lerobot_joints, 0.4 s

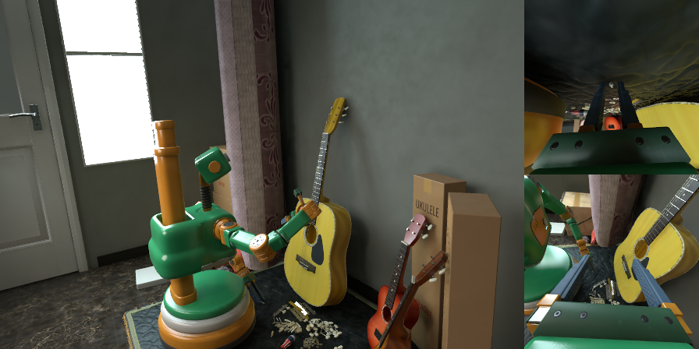R joints 94 89 -62 83 -32 96 -60, 321 -250 516, 26 86 -44, 96 -27 4, 80. L joints 33 39 -99 82 42 -5 -2, 290 44 23, 25 -61 -75, 92 39 -1, 21. Torso joints 136. Camera -372 -1288 957, 47 86 -19, 87 -49 -7
{"right_j1.pos": 93.6, "right_j2.pos": 89.0, "right_j3.pos": -61.7, "right_j4.pos": 82.8, "right_j5.pos": -31.7, "right_j6.pos": 96.2, "right_j7.pos": -60.2, "right_grip.pos": 100, "left_j1.pos": 33.4, "left_j2.pos": 38.8, "left_j3.pos": -98.6, "left_j4.pos": 81.5, "left_j5.pos": 42.0, "left_j6.pos": -5.3, "left_j7.pos": -1.6, "left_grip.pos": 27, "t1.pos": 136.0}

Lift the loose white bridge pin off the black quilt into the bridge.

{"right_j1.pos": 93.6, "right_j2.pos": 89.0, "right_j3.pos": -61.7, "right_j4.pos": 82.8, "right_j5.pos": -31.7, "right_j6.pos": 96.3, "right_j7.pos": -60.2, "right_grip.pos": 100, "left_j1.pos": 33.5, "left_j2.pos": 38.8, "left_j3.pos": -98.4, "left_j4.pos": 81.8, "left_j5.pos": 42.0, "left_j6.pos": -5.7, "left_j7.pos": -1.5, "left_grip.pos": 19, "t1.pos": 135.9}
